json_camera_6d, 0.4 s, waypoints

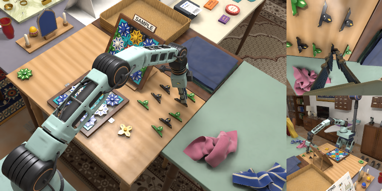R 187 10 1370, 21 64 74, 23 -77 60, 12. Base. Camera 1142, 9 -60 -80
{"arm": {"position": [0.187, 0.010, 1.370], "rotation": [-0.951, -0.043, 0.307, 0.227, -0.770, 0.596], "gripper": 0.012}, "base": [0.000, 0.000, 0.000]}

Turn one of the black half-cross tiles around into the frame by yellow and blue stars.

{"arm": {"position": [0.143, 0.000, 1.334], "rotation": [-0.960, 0.268, 0.076, -0.177, -0.798, 0.576], "gripper": 0.008}, "base": [0.000, 0.000, 0.000]}
